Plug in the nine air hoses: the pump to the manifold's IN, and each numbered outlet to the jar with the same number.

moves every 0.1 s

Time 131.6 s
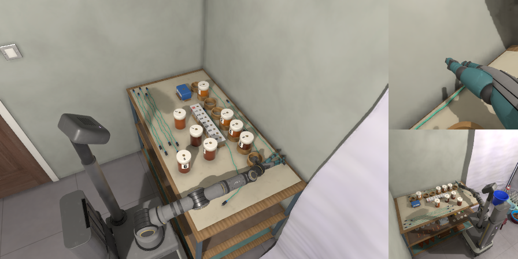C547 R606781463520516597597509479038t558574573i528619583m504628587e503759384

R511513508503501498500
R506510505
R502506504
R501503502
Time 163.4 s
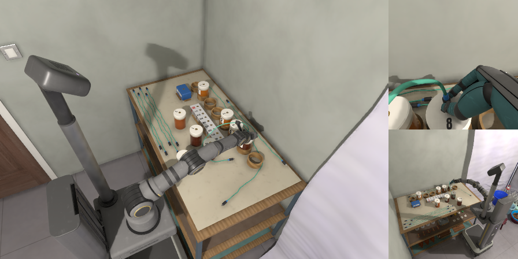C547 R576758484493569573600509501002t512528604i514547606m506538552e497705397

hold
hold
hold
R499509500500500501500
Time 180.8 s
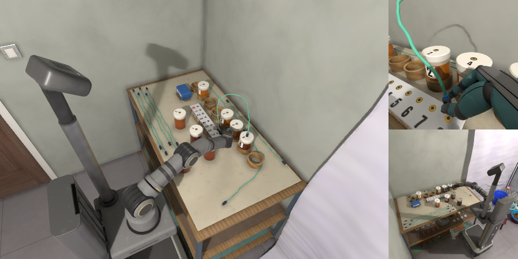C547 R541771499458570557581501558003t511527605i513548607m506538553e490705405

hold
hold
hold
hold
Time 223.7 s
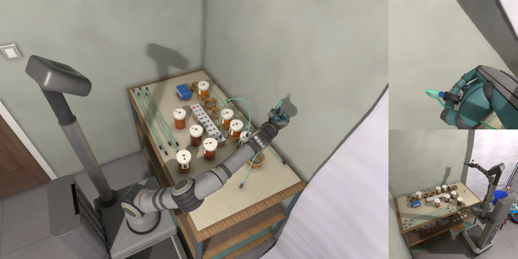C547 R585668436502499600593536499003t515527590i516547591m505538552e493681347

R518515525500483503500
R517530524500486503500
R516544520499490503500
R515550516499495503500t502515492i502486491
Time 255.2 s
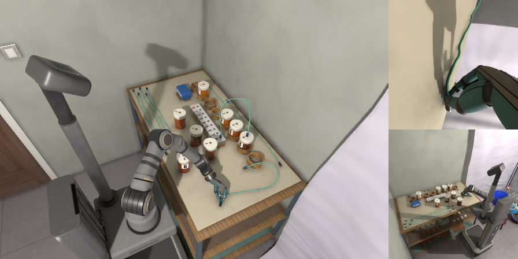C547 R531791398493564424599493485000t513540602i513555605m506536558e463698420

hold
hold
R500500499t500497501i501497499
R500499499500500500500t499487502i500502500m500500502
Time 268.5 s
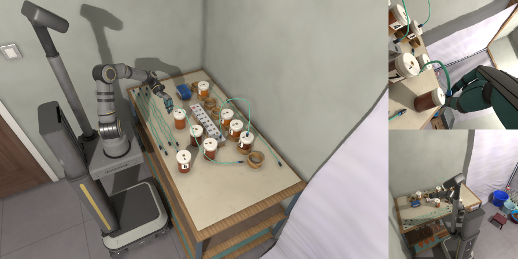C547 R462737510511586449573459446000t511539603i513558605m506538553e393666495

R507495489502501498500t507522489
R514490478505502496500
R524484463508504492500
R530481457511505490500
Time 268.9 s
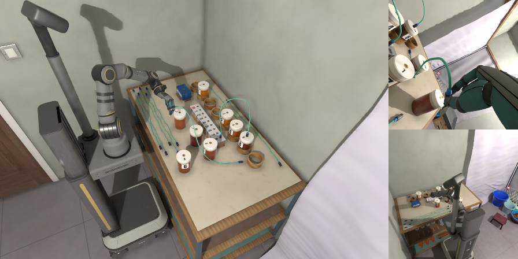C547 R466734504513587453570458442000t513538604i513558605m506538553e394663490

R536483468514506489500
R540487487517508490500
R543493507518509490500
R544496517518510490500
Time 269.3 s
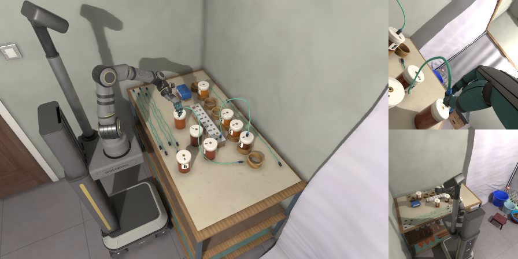C547 R479729498520593468559463429000t514538604i513558605m506538553e398661485

R544499519518509489500
R545500518517510489500t502521489
R547500516517510488500
R548500514516511488500
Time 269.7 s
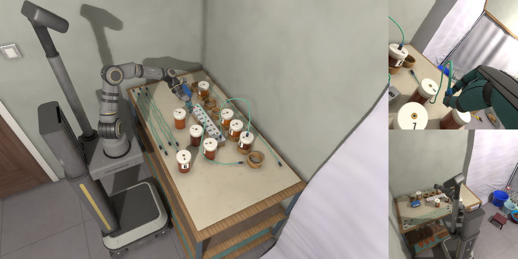C547 R495729505529594485545472415000t514538604i513558605m506538553e403667495

R549500512516511487500
R550501509515511486500
R552502507514511485500
R552504505513511485500
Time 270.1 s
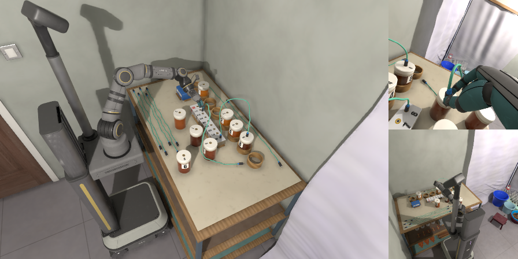C547 R512729509543590496529482406000t514538604i513558605m506538553e413675502

R552512503512512484500
R550522501511512485500
R541539499509509487500
R529553499506506491500
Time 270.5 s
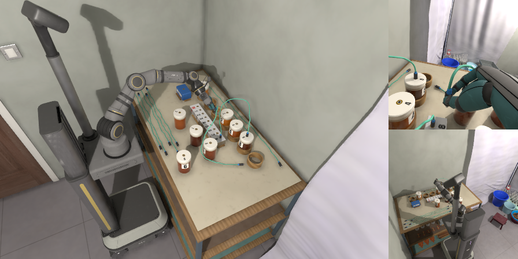C547 R530735510558582500513491401000t514538604i513558605m506538553e426687506

R515563499503503495500
R506566499
R501560500501500499500
R500550499
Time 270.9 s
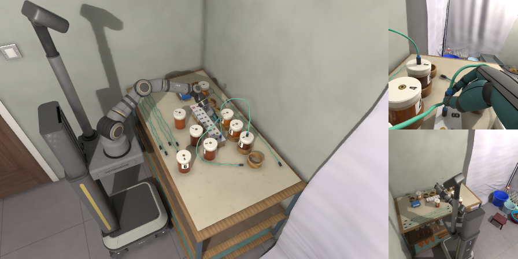C547 R534757510561579501510493401000t514538604i513558605m506538553e430699510

R500537499t501521489
R500527499
R500515499
R500507499
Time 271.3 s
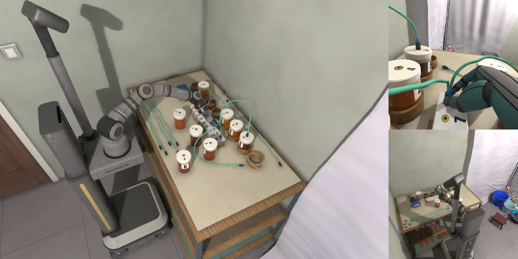C547 R534768510562579501510493401000t514538604i513558605m506538553e432705511

hold
hold
hold
hold
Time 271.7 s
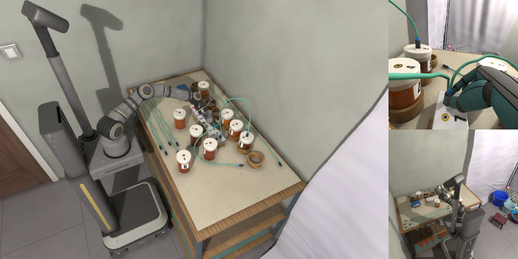C547 R534768509562579501510493401000t514538604i513558605m506538553e432705511

hold
hold
hold
R500502500501499502500
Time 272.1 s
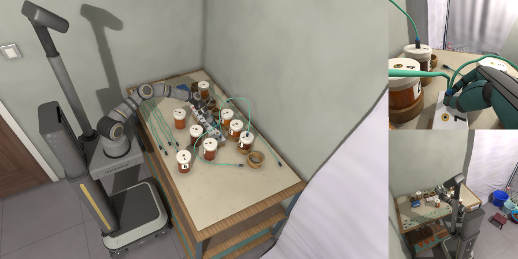C547 R534768509562579501510493401000t514538604i513558605m506538553e432705511

R500505499501498503500
R500509499502496505500
R500512498502495507500
R500513499502495507500
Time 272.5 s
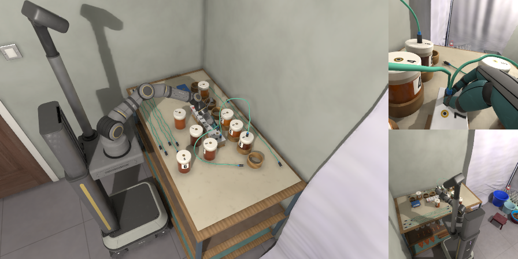C547 R534771510557582505514496401000t514538604i513558605m506538553e433704510

R500513499502496506500t500521489
R500511499501497504500
R500510499501498502500
R500508499
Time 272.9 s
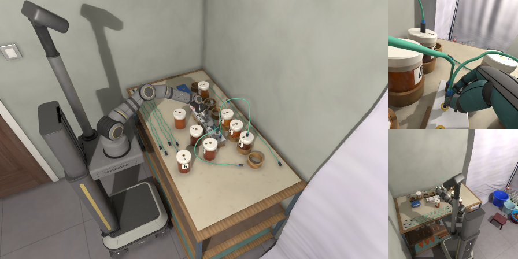C547 R533776510552585508518498402000t512539604i513558605m506538553e434705509

R500506499
R500505499
R501506499
R501507499
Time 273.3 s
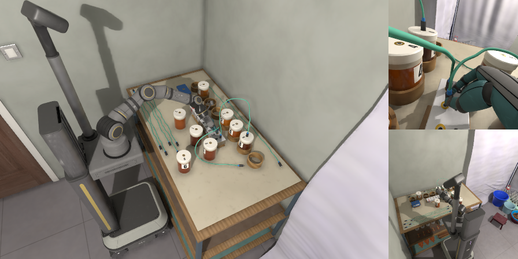C547 R533777509553585508519498402000t512539604i513558605m506538553e434705509

R501507499
R500507499
hold
hold
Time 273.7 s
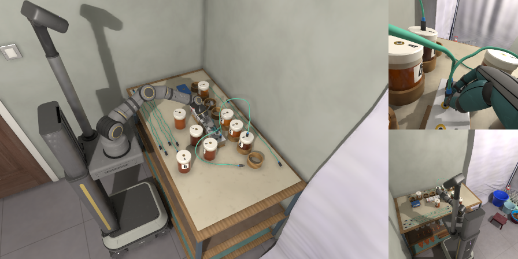C547 R533777509553584508519498402000t513539603i514558605m506538553e434706509

hold
hold
R500499500
R500491500
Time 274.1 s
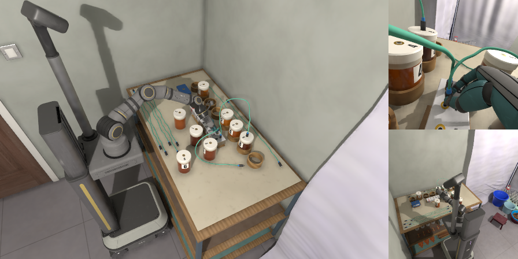C547 R533777509553585508518498402000t513539603i513559605m506538553e434706509

R500482500
R501474499t503520490
R500474499
R500480499
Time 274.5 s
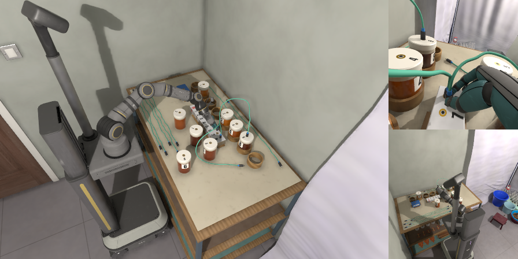C547 R533769509552585509518499402000t511539603i513558605m506538553e433701508

R501489500
R501495500t505521490
hold
hold
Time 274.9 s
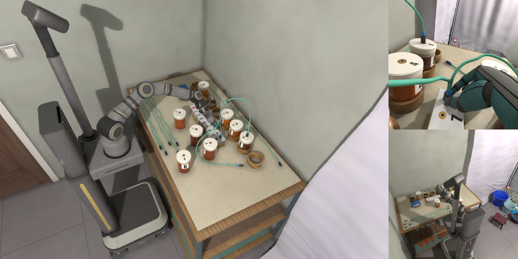C547 R534767509552585508518498402000t512538604i513558605m506538553e433700508

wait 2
R500500499
hold
R500503499501501498500
R500507499502502496500
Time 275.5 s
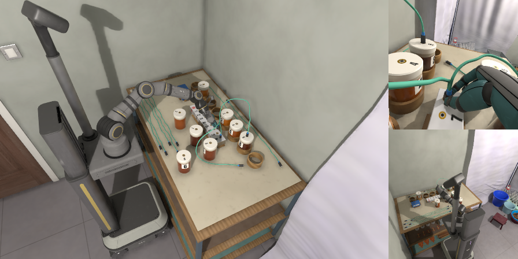C547 R534767509553585509518499402000t512538604i513558605m506538553e433700508

R500513499503504493500
R500516499504505491500
R501517499504506491500
R501516499503505492500
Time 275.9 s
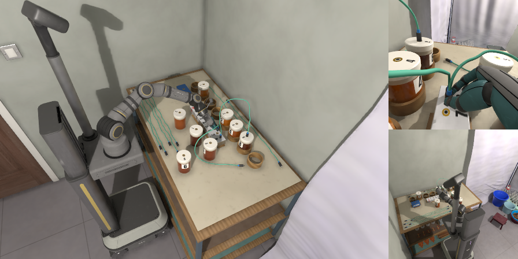C547 R534772509561579509513501401000t512538604i513558605m506538553e432704511

R501514500502503495500
R500512499501502497500
R500509499
R500507499t505521489
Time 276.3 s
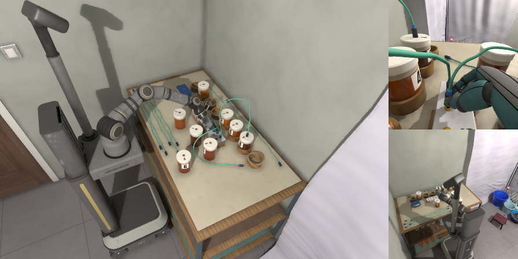C547 R534776509565576508510502400000t512538604i513558605m506538553e432708512

R500506499
R500506499
hold
R501505500
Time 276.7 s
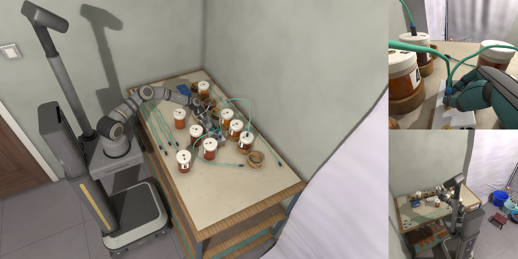C547 R534777509565575508509502400000t516539604i513558605m506538553e432709512

hold
Rt500520489
hold
hold
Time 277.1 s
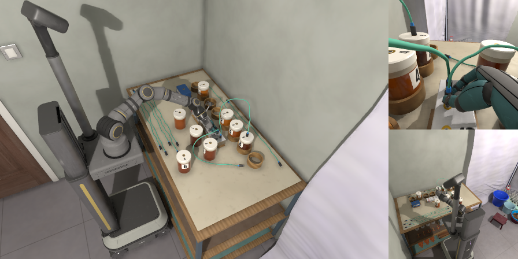C547 R534778509565575508509502400000t517539603i513559605m506538553e432709512

R500499499
R500494498t498520490
R499488496
R499484494
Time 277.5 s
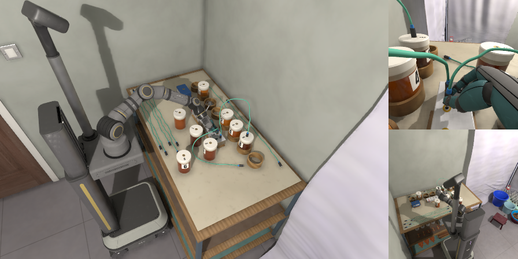C547 R534776508565576508510502400000t514538604i513558605m506538553e431707512

R498483493
R498487494t500514493i503484495
Rt499507497i502491498
R500497498i501491498
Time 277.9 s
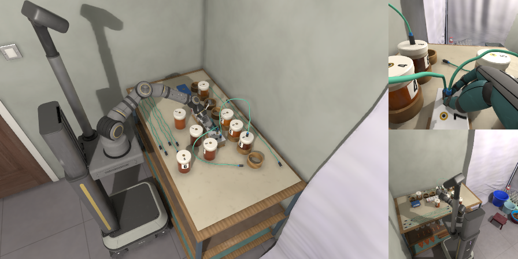C547 R533771507565576508510502401000t513537604i514558605m506538553e430703512

Rt499509497
hold
hold
Rt501511496i501490498
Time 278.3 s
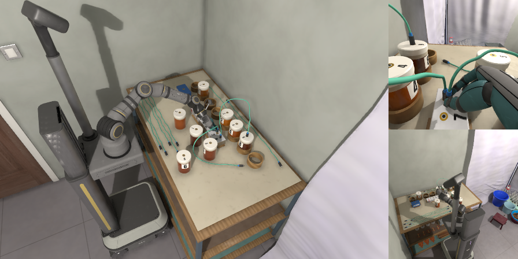C547 R533771507565576508510502400000t512537604i513558605m506538553e430703512

Rt502512495i501489497
hold
Rt502513495i502488497
Ri502487497
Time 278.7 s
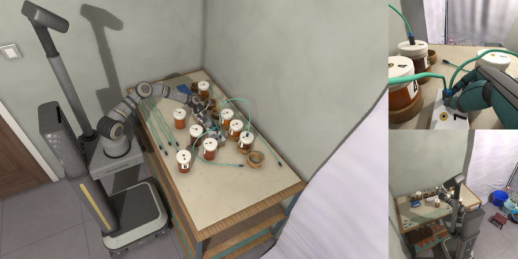C547 R533771507565576508510502400000t512538604i513558605m506538553e430703512

Rt502514495
Rt502514494i502486496
R500501500
R502504506t502515494i502485496
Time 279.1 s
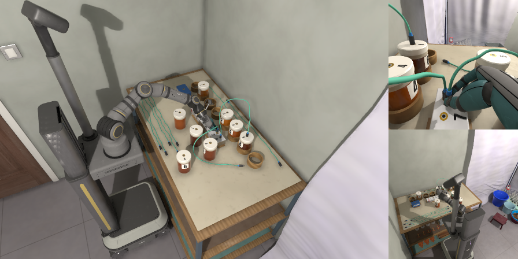C547 R533772507565576508510502400000t512538604i513558605m506538553e430703512

R502508511
R503510510
R501510505
R501508501
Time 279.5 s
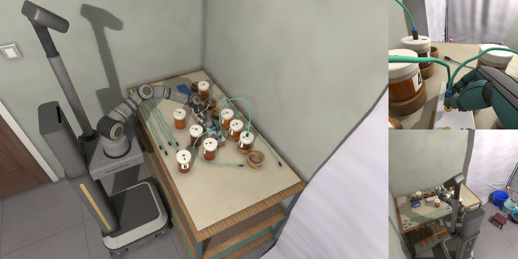C547 R534775510565576508509502400000t512538604i513558605m506538553e431707512

R500506500
R500505500
R500504499
R500504499
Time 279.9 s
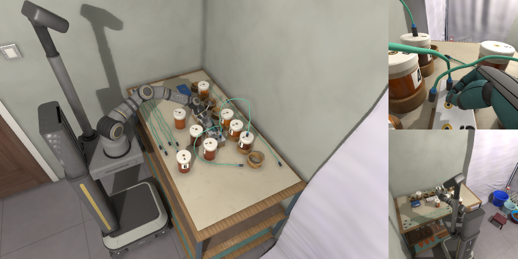C547 R534777510565576508510502400000t513544602i514552604m506538552e431708512

Rt501507496i501493498
Rt501511495i501491497
R500500500t500497502i499501502m499498510
hold
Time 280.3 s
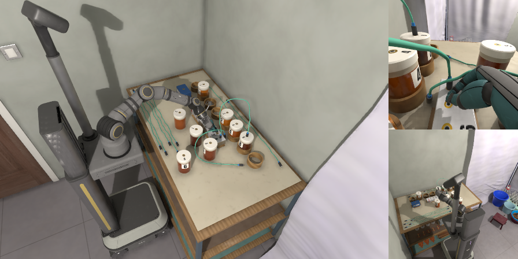C547 R534777510565576508510502400000t512542603i513553605m505537556e431708512

Ri499499501
Ri500495500
Ri501494500
hold
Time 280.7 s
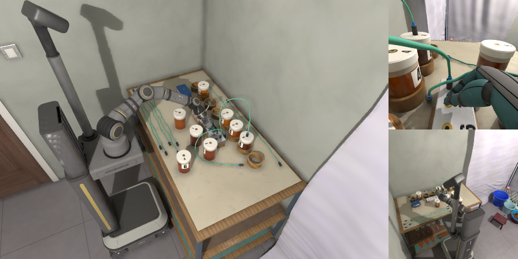C547 R534777510565576508510502400000t513540605i513550606m505537562e431708512

Ri501494500
Ri501493499
Ri501492499
Ri501492498
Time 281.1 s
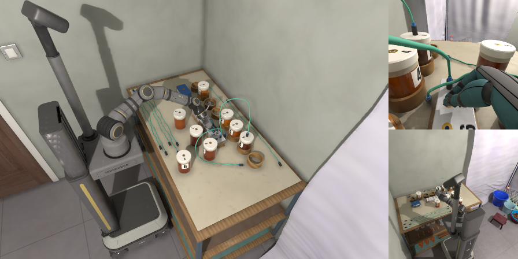C547 R534777510565576508510502400000t513538605i514547606m505537562e431708512

Ri501492498
Ri501492498
Rt501513496i502489496m500500499
Rt503523491i504480491m501500497
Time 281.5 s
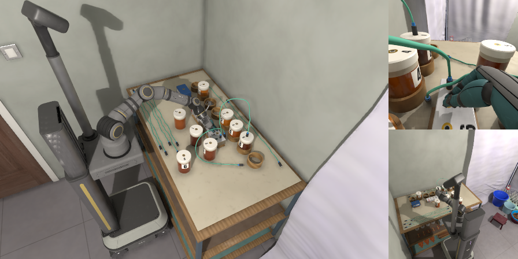C547 R534777510565576508510502400000t512537605i514544606m505537562e431708512

Rt504531485i506473485
Rm500500497
Rm500500497
hold
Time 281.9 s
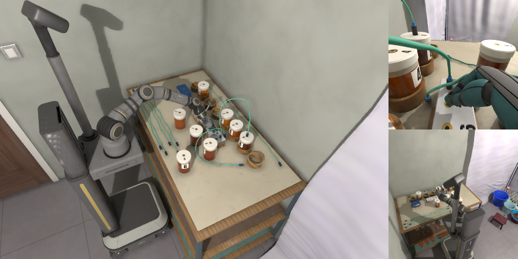C547 R534777510565576508510502400000t508541604i514543605m505538559e431708512

Ri505474486
Rm500500498
Rm500500498
Rt509524488
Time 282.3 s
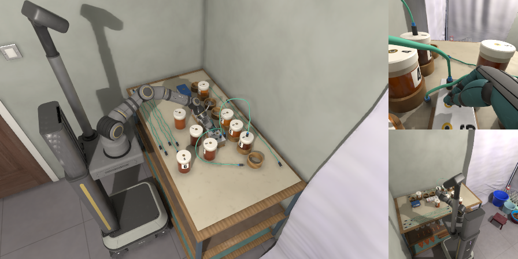C547 R534777510565576508510502400000t507543603i515539604m505539558e431708512

Rm500500498
hold
Rm500500498
hold
Ri503483490
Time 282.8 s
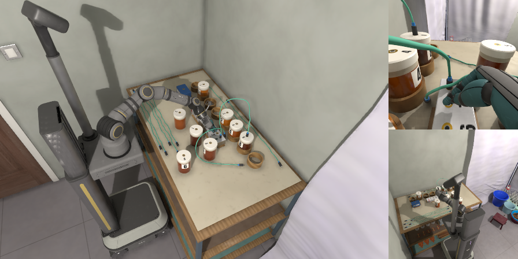C547 R534777510565576508510502400000t507546602i516535602m505540557e431708512

Rm501500498
hold
Ri504482488
hold
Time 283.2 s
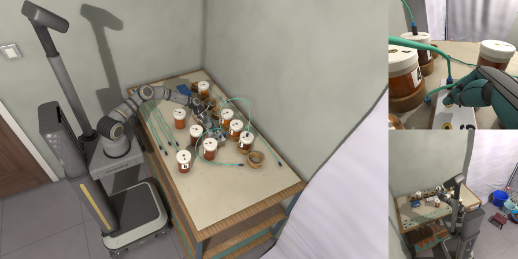C547 R534777510565576508510502400000t507546602i516534602m505541557e431708512

hold
Ri504484490m500499499
hold
hold
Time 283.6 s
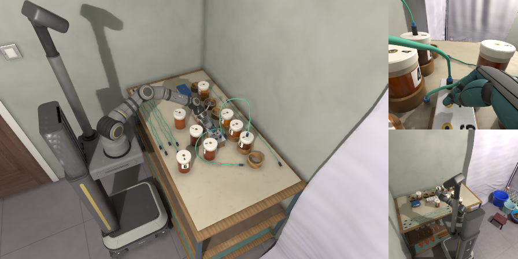C547 R534777510565576508510502400000t507546602i516534602m505541557e431708512

Ri504483490
hold
hold
Ri504482489
hold
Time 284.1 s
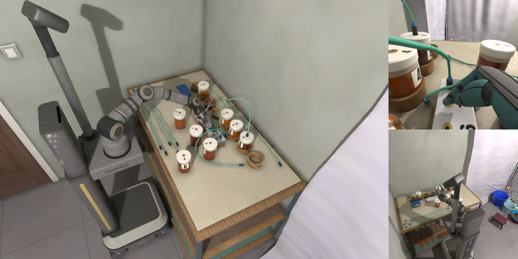C547 R534777510565576508510502400000t507546602i515535603m505541557e431708512

hold
hold
hold
hold
hold
hold
hold
hold
Rt509520490
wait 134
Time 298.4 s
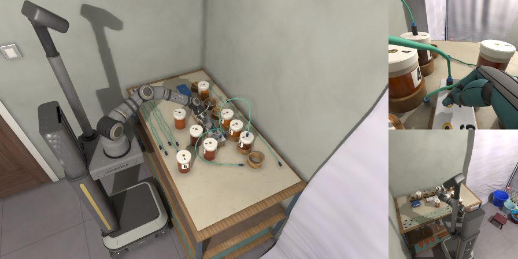C547 R534777510565576508510502400000t507546602i516533601m505541557e431708512

R496493501500499500500t508517492i502488493m500499500
R491484503500498500500t507500499i500502500
R484469505500495500500t506482502i498519503m500497502
R480458506499492500500t506478502i497523503m500496505
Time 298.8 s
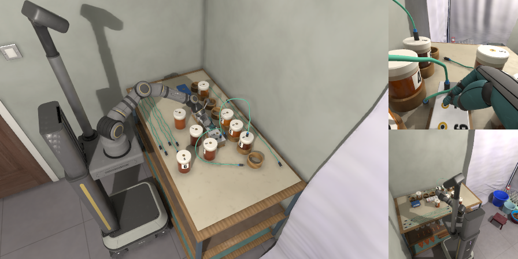C547 R530771512565576510513502401000t507544601i516536601m505539558e428704513

R477448504499487501500t505476503i497523504
R476445502498484503500
R478449499497482506500
R482456497495481507500
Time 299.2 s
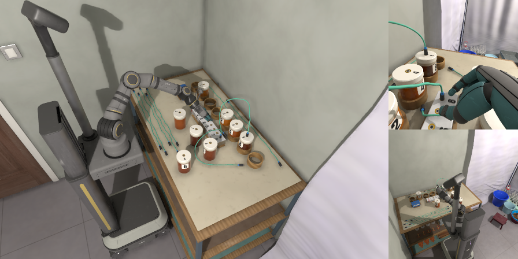C547 R522753513559578520532501405013t512522604i513557605m505537562e417686510

R486462497493481508500
R488465496492481509500
R488466497491482509500
R489468497491482508500e493471467
